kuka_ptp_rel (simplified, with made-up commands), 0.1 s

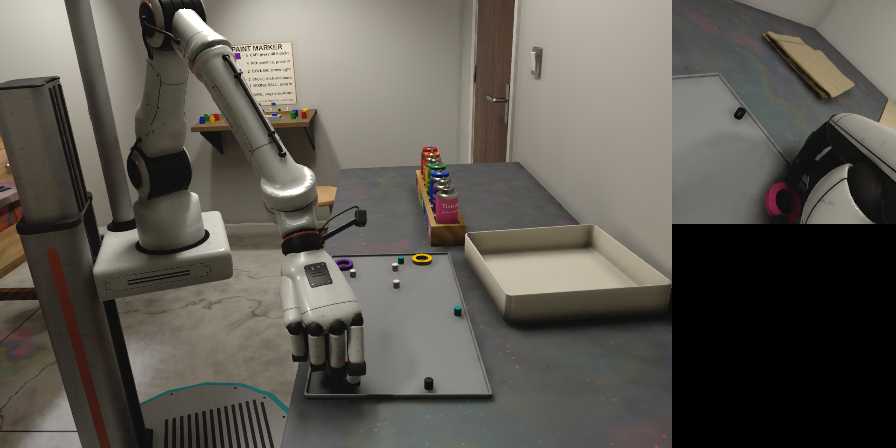R joints 63 24 114 -73 18 82, 306 -576 7, 0 -4 -100, 5 -100 4, 19, tips 24 38 154, 24 95 156, 9 61 96, -14 57 86, -30 57 78. Torso joints 481. Base. Camera 142 -1244 517, 23 90 -36, 96 -27 -6

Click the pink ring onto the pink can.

PTP_REL {A1 -1.35, A2 -1.50, A3 0.65, A4 1.80, A5 1.40, A6 -1.60}
GRIP(4.5)
SET_middle({middle_x 0.0, middle_y -0.1, middle_z -1.2})
SET_ring({ring_x 0.1, ring_y 0.3, ring_z -1.2})
SET_little({little_x 0.0, little_y 0.3, little_z -1.0})
